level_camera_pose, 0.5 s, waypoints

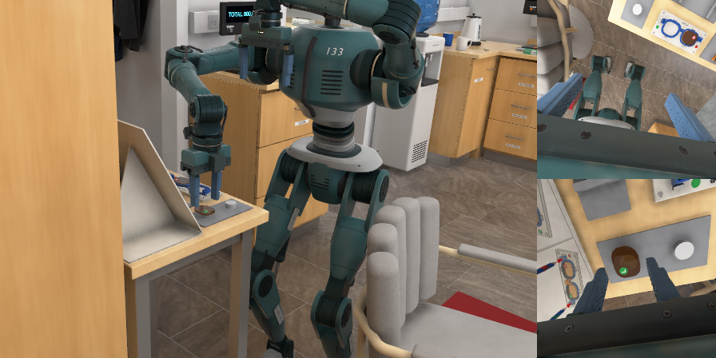R -118 513 1203, -1 100 1, 67 1 74, 52. L 4 260 1359, 0 100 0, -85 0 53, 110. Base. Camera 564, 2 36 93, 100 -5 0
R470628551499600501567501574052 L501565590500600500415500553110 B500500500

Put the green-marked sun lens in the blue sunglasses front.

R470634551499600501566501575052
